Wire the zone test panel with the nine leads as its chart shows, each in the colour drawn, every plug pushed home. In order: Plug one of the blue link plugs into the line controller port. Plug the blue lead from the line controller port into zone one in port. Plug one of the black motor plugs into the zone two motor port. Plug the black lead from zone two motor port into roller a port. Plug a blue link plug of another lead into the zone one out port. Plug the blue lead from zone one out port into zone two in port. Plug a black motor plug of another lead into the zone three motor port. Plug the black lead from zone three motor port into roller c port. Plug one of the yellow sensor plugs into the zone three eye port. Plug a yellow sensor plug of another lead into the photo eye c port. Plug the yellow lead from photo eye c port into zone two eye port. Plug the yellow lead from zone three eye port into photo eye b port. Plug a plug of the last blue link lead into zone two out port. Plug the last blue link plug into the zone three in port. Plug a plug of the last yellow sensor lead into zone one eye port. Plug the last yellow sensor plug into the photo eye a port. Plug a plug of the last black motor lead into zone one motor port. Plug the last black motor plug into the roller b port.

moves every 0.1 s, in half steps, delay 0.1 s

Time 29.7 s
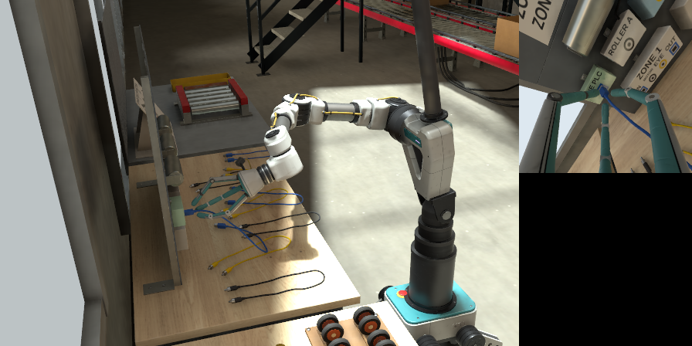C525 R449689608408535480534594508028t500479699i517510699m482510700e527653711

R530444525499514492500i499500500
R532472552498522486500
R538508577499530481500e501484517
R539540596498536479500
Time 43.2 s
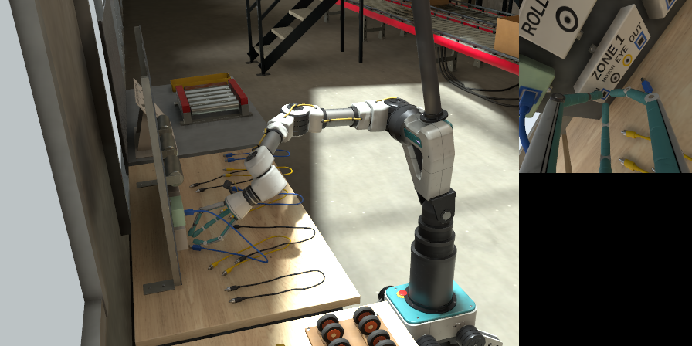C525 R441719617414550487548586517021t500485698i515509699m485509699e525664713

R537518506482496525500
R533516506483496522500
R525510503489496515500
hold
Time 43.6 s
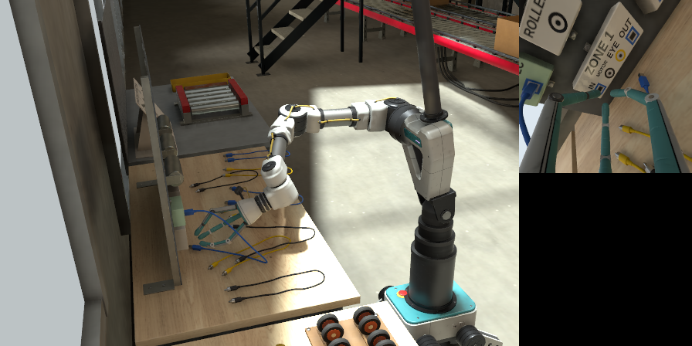C525 R446721618409536481535593509023t500482699i515509699m484509699e524667718

hold
hold
hold
R506498504500506494500t500495500i504502500m496502500
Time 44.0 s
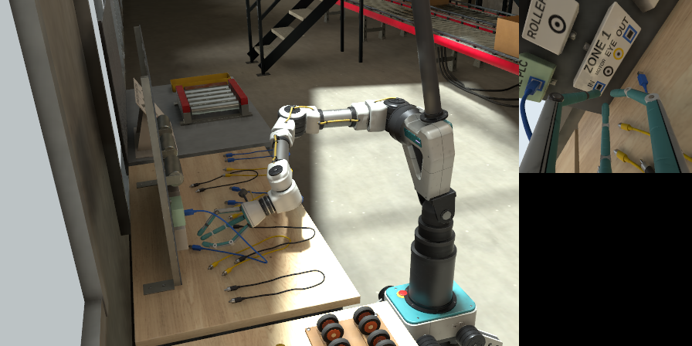C525 R447722619408534479533594508023t500482699i515509699m484509699e524667718

R509496511500510485500
R514496518498518475500
R517494525499522466500e503486492
R520496527499526461500e504486490
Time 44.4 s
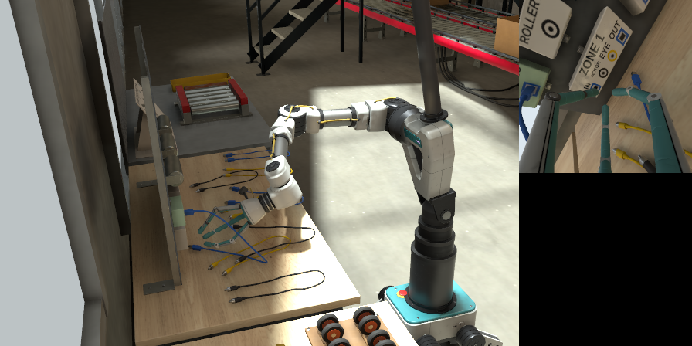C525 R448722622412545486544589504032t500477699i519511699m480511699e524666718

R518496529499526460500
R516498528498528458500
R509502527498528458500
R504504524498528458500
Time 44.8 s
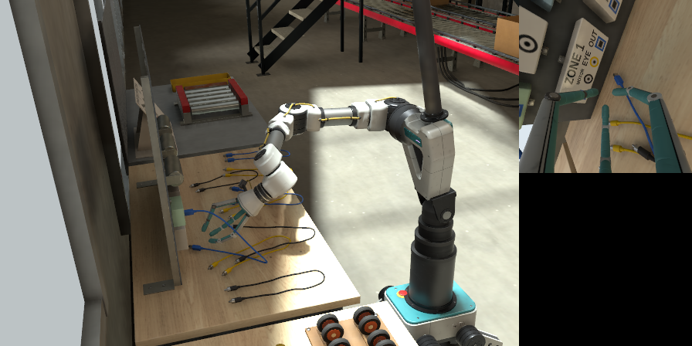C525 R451724628423564499564577495032t500477699i519511699m480511699e524664716

R498508522498528458500
R484514519498528458500
R473520518499526460500
R468524511500524463500
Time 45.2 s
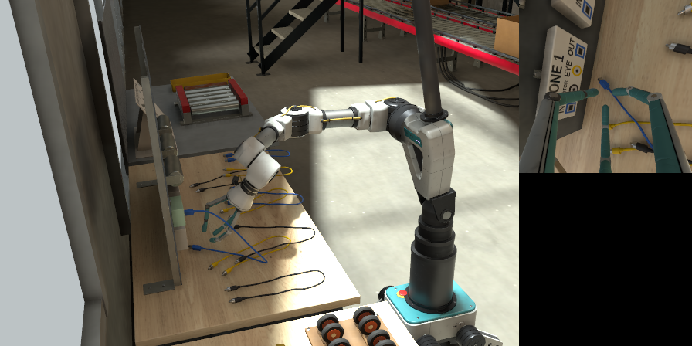C525 R450727632442581509579559482032t500477699i519511699m480511699e526666709

R471522508501520470500
R480516504499514481500
R493506503
R499500503499502498500
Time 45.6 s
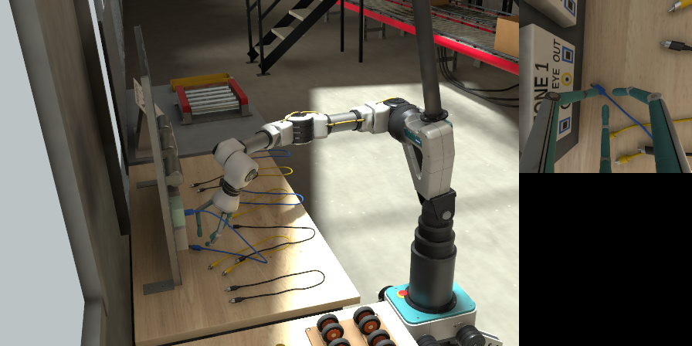C525 R447731633455588514585547475032t500477699i519511699m480511699e529667699

hold
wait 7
R503496501
hold
hold
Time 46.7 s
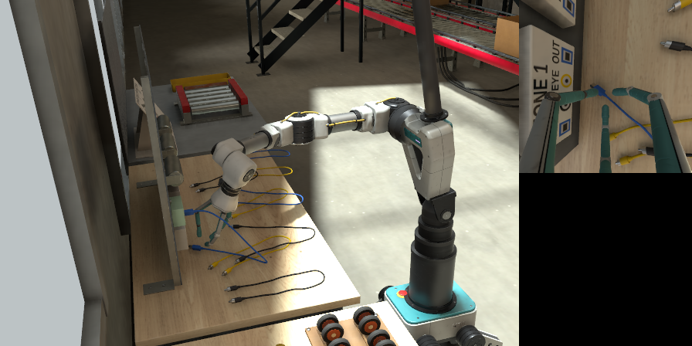C525 R447731633455588513585547475032t500477699i519511699m480511699e529667699

hold
R493508503499500498500
R481516506498500494500
R471526510499500492500
R469526508497500493500
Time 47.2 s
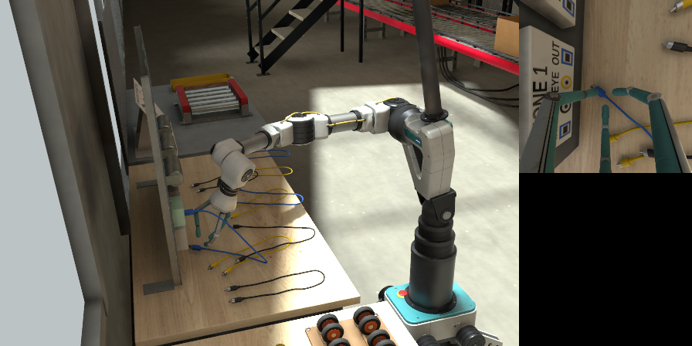C525 R445732634457589513585545474032t500477699i519511699m480511699e530668696

R479524506
R490518502499500498500
R499514498501500502500
R504508494502500504500t500501500i499500500m501499500
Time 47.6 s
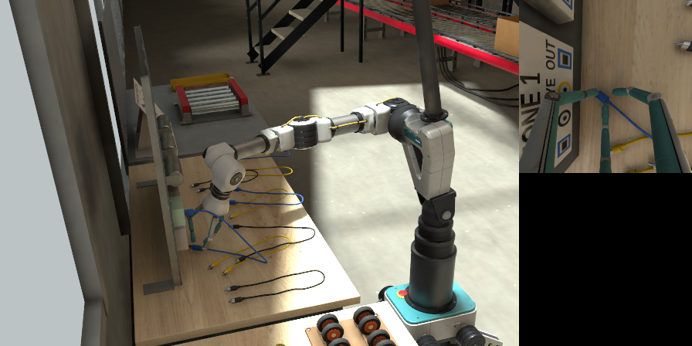C525 R441737635460591512587542474032t500477699i519511699m480511699e532670692

R501504493502500506500t500503499i496498499m505497498
R499502492502500506500t500507498i491495498m510494497
R500500489503500507500t500501500i499500500m501500500
R502502488501500508500t500504499i497498499m504497499
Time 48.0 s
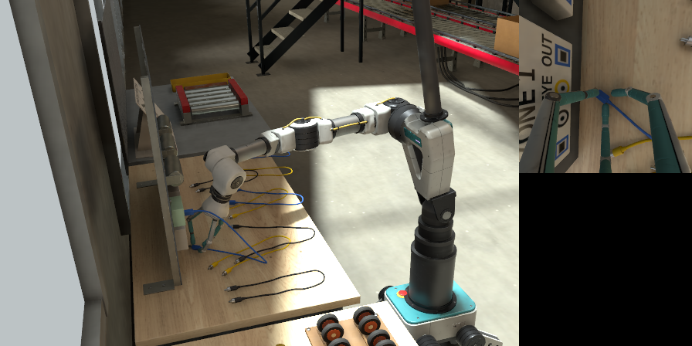C525 R440738634457589513586545474023t500479699i513508698m485510698e533670690

R500502489502500510500t500509498i494496498m508493497
R500502489502500510500t500507498i495497498m506494498
R500502489504500509500t500505499i498499500m503494499
R503504490504500509500t500506498i497499499m505493498
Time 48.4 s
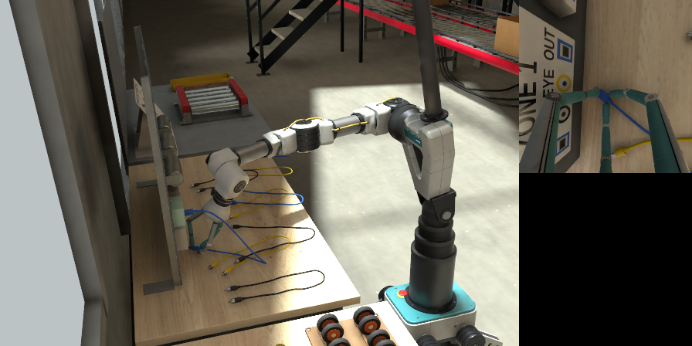C525 R439738632453587514583550475022t500480699i513507697m485510698e533671689

R501506493503500507500
R500506496501500508500t500507498i495498498m506492497
Rt500509498i493498498m507492497
R502504499t500510498i492497498m508491497
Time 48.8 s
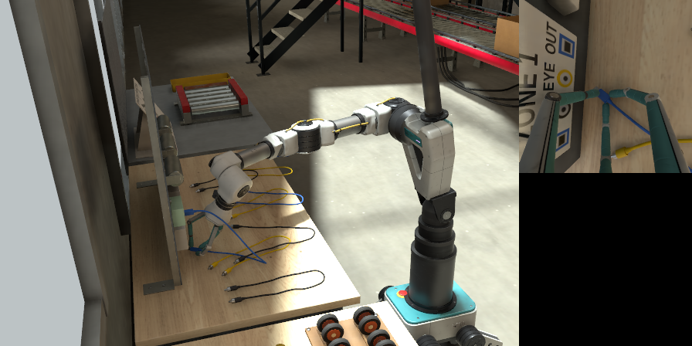C525 R439739631449584516581554476022t500480698i514507697m485509698e533672689

Rt500510497
Ri492498498
Rm508491496
hold
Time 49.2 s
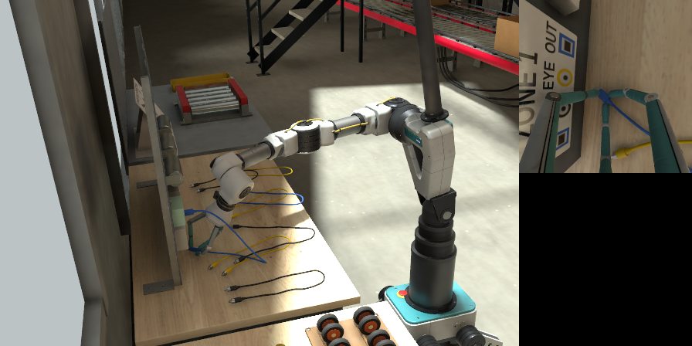C525 R439739631448584516580554475022t500480698i513507697m485509698e533672689

hold
hold
Rm508490497
hold
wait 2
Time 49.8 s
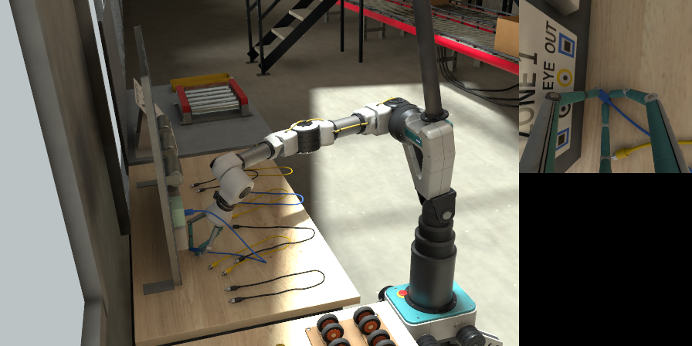C525 R439739631448584516580555475022t500480698i513506697m485509698e533672689

R503502497500500496500
R504502494500500494500
R503502492499500492500
R504504494497500493500
R504504494
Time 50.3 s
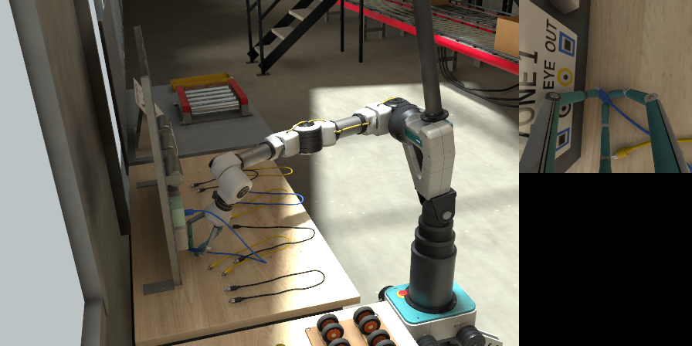C525 R438739630450585516582552475022t500479698i513506697m485508698e536671684

R505506496i493499499m508490497
hold
hold
Rt500507499i493498499m506498499
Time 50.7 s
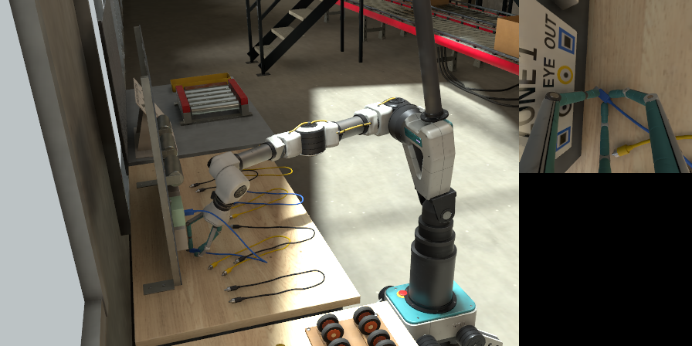C525 R438740629452586515582551475016t500483697i512506697m487502697e537671683

Rt500504500i497500500m503502500
Rt500502500i499501500m501504500
Rt500501500i501502501m500505500
Rt500500501i502502501m500505500
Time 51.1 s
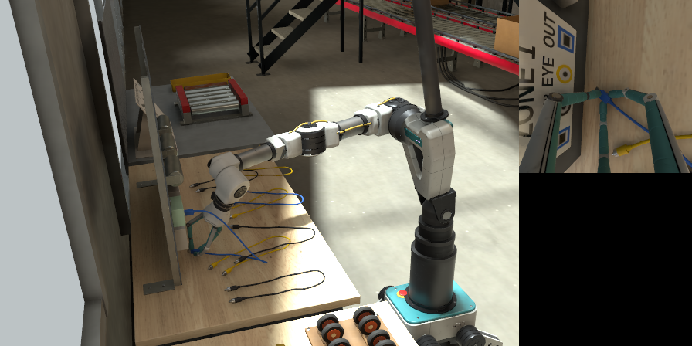C525 R438739629452586515583551475017t500483698i512506697m486504698e537671682

Rt500499501i502503502m500504501
Ri503503502m500504501
Rt500499500i503504502m499504501
Rt500498500m499505501
hold
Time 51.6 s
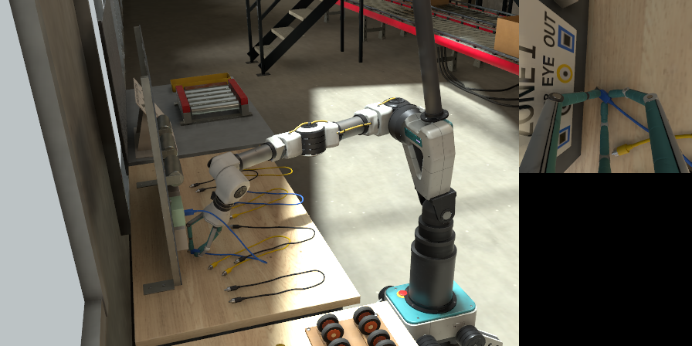C525 R438739629452586515582551475018t500482699i513506698m486505698e537671683

Rm499504501
Ri504503501
R503502501502500504500
R503502501505500513500
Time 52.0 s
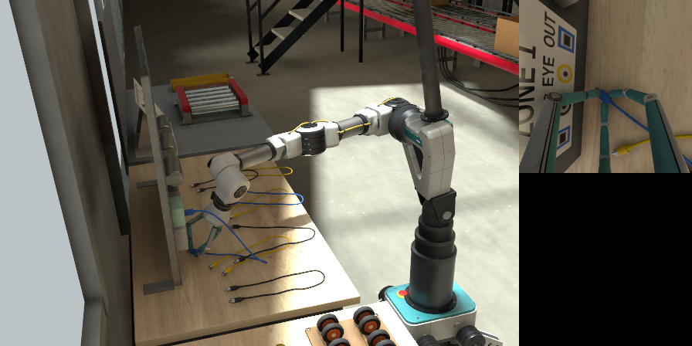C525 R438739629452586515582551475020t500481699i513506698m486505698e537671683

R502504499506500521500t500503499i498500500m503501500
R504506500509500527500t500508498i492497498m508497498
R505506502509500527500t500510497i489495496m511495496
R507504501506500519500i490496497
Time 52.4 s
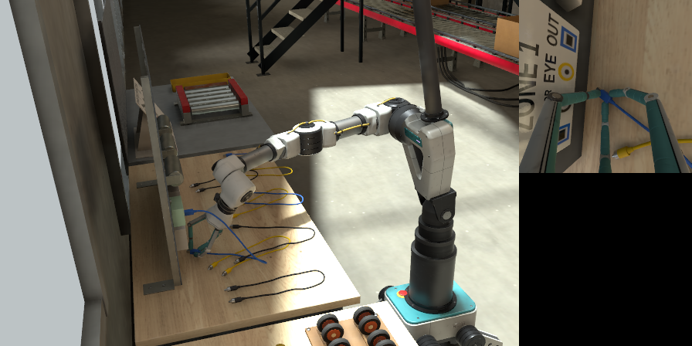C525 R438739629442580518576561477014t500487697i513505697m488505698e533673689

Rt500505499i488496497m512496497
R504500500502500504500
hold
Rt500503499m513497495
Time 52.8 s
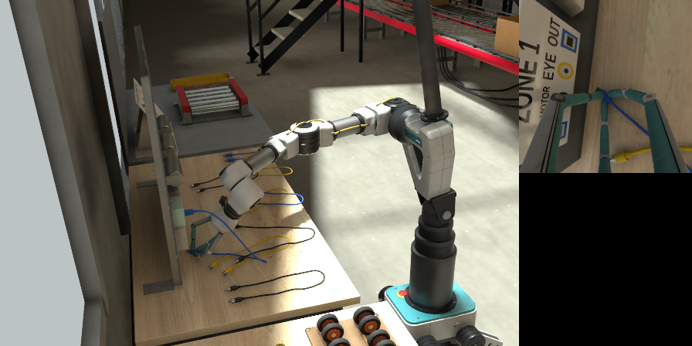C525 R438739629437575519572566478011t500490697i512504698m488504698e533673690

R503498501i488497496
R506484500
R510464498m513497496
R523448497499490503500i487498496
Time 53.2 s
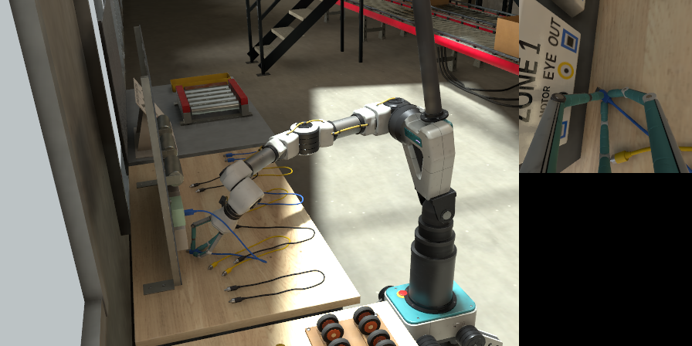C525 R438739629437575520572566478010t500490697i513504698m488504698e532672691

R538440497500476504500t500502500m513498496
R555442501500464506500
R565444501500458506500t500501500
R568446498500454506500
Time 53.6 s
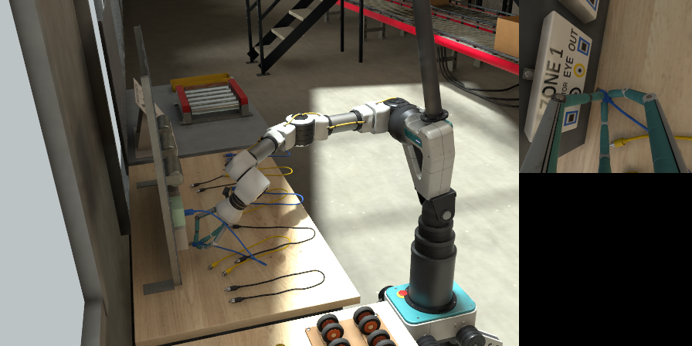C525 R443730628433573511572568488010t500491697i512505698m488504698e527665706

R562452494500454506500i486498496m514498496
R541460479500456506500
R516466461500460506500m514498495
R487476453502468504500
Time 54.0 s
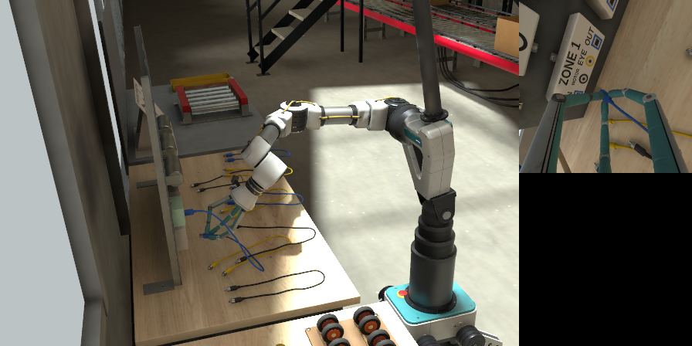C525 R452722626429570493570571506011t500491697i512505698m488505698e524662718

R467486457501478502500m515498495
R464496471
Ri485498495
hold
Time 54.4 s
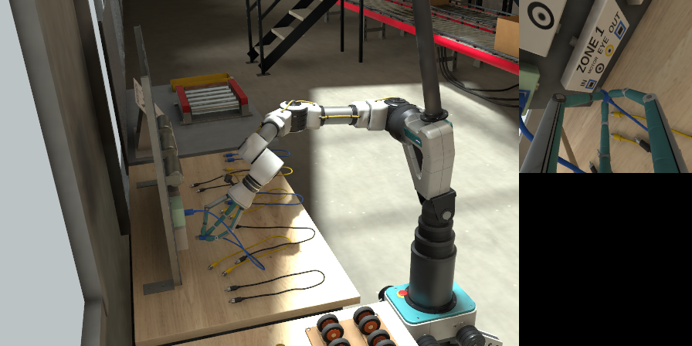C525 R447720619430570485568572515011t500491697i513505698m489505698e525663716

R501496497
hold
hold
Rt500499500
Rm515498495
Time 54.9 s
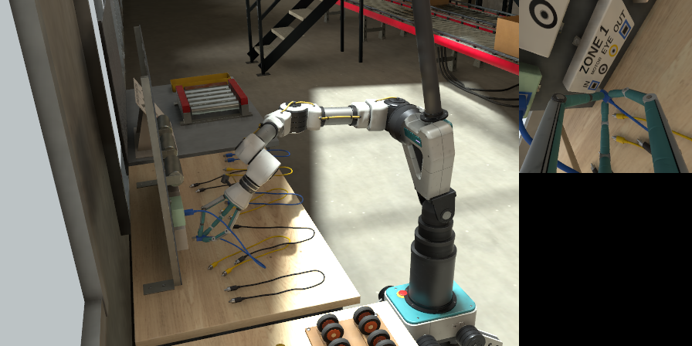C525 R447720619430570484568572515011t500491697i512506698m489505698e525663715

hold
hold
hold
R496496495507502497500
R490492491512504493500m515499495
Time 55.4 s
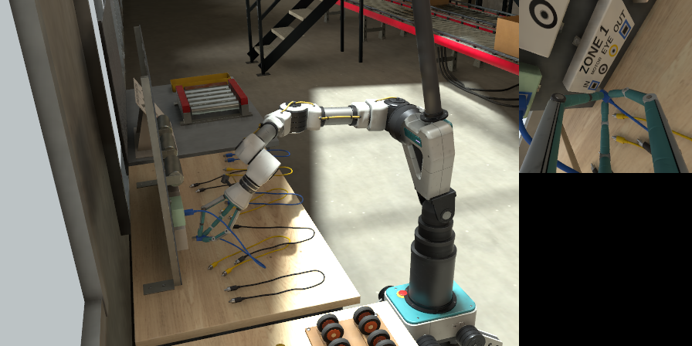C525 R447720619430570484568572515011t500490697i512506698m489505698e525663715

R487492488514506492500
R487494490510504494500
R490496496t500499501
R490496497
